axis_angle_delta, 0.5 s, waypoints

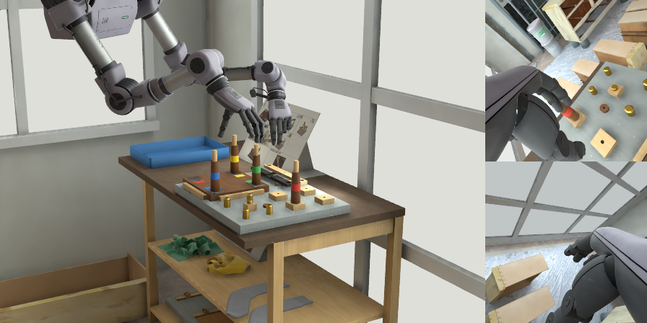R 586 -210 1235, 0 0 -100, 100 0 0, 96, tips 15 -12 123, 26 105 124, 5 106 125, -16 106 122, -40 102 103. L 498 340 1092, 0 0 -100, -47 88 0, 54, tips 15 -12 124, 24 -81 126, 5 -81 125, -11 -40 66, -27 -38 59. Base. Camera 1322 -2083 1716, -35 90 -27, 93 36 0

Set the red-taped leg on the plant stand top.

right position: 0.0 0.0 0.0; rotation: 0.86 0.47 0.21 0.1
left position: 10.2 -7.7 -1.4; rotation: 0.02 -0.01 1.00 25.4; gripper: 5.4; thumb: 0.0 -0.1 0.0; index: 0.0 0.0 0.0; middle: 0.0 0.0 0.0; ring: 0.0 0.0 0.0; little: 0.0 0.0 -0.1
base: 0.0 0.0 0.0
